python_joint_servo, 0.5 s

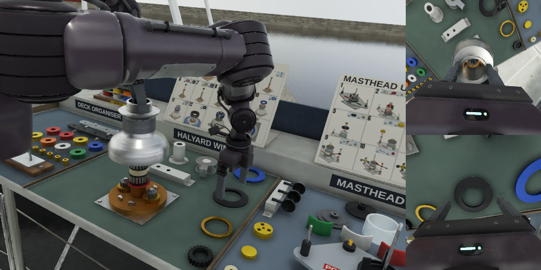R joints 91 28 -121 59 -64 16 -139, 599 -271 38, -1 0 -100, 99 -12 -1, 110. L joints 124 8 -105 103 -65 20 -28, 434 -69 273, 16 -12 -98, -60 -80 0, 61. Torso joints 805. Base. Camera -148 -561 501, 82 44 -37, 50 -86 8
right.servo_j([1.583, 0.494, -2.108, 1.029, -1.113, 0.276, -2.424])
right.gripper.move(0.110)
left.servo_j([2.169, 0.132, -1.839, 1.799, -1.139, 0.352, -0.494])
left.gripper.move(0.061)
torso.move(0.805)
base.move(0.000, 0.000, 0.000)

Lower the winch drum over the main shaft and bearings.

right.servo_j([1.583, 0.498, -2.107, 1.036, -1.111, 0.272, -2.421])
left.servo_j([2.084, 0.121, -1.877, 1.816, -1.106, 0.253, -0.487])
left.gripper.move(0.049)
torso.move(0.806)
base.move(0.000, 0.000, -0.001)
